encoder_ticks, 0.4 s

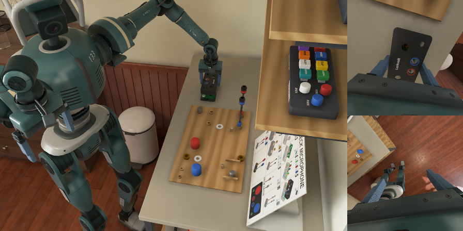R joints -8 131 42 110 -41 98 -137, 321 -265 534, 0 0 -100, 0 -100 0, 110. L joints 55 97 -102 81 -75 45 90, 224 642 68, 0 0 -100, -92 -40 0, 76. Torso joints 500. Base. Camera 931 -518 1152, -46 55 -69, 80 59 -6
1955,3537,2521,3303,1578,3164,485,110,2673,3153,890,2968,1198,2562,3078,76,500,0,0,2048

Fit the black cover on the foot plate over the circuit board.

1955,3537,2521,3303,1578,3164,485,110,2656,3132,871,2949,1218,2530,3067,63,500,0,0,2048
